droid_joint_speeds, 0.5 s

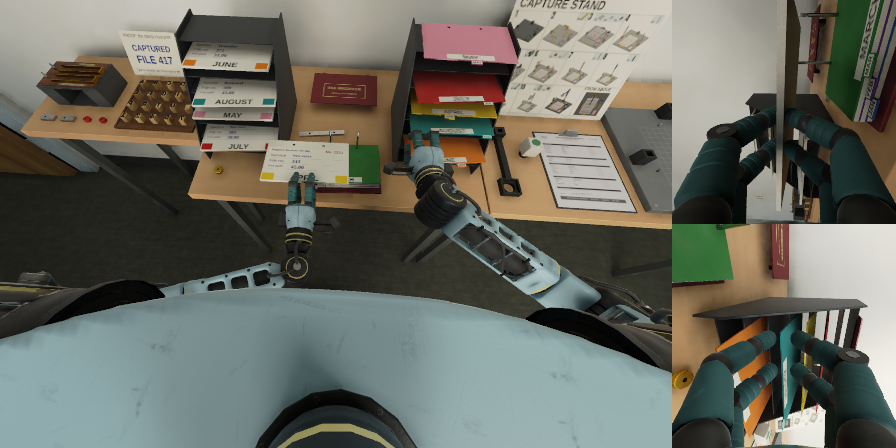R joints 11 43 -46 124 -25 -59 71, 530 -168 160, 94 1 -33, 33 0 94, 12, tips 19 -15 131, 19 14 131, -19 14 131, -19 -14 131. L joints 4 34 -68 111 -81 -71 101, 434 102 120, 100 3 5, 5 1 -100, 0, tips 19 7 129, 19 -9 131, -19 -10 131, -19 6 130. Torso joints 700. Base. Head 4 67. Camera 110 4 616, 39 2 -92, 6 -100 0

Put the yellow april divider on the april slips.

[0.16, 0.50, 0.31, -0.18, 1.00, 0.28, -0.28, 0.89, 0.000, 0.000, 0.000, 0.000, 0.000, 0.000, 0.000, 0.000, 0.000, 0.000, 0.000, 0.000, 0.28, -0.57, -0.02, -0.54, 0.03, 0.04, -0.10, 1.00, 0.000, 0.000, 0.000, 0.000, 0.000, 0.000, 0.000, 0.000, 0.000, 0.000, 0.000, 0.000, -0.002, 0.000, 0.000, 0.000, 0.00, 0.00]
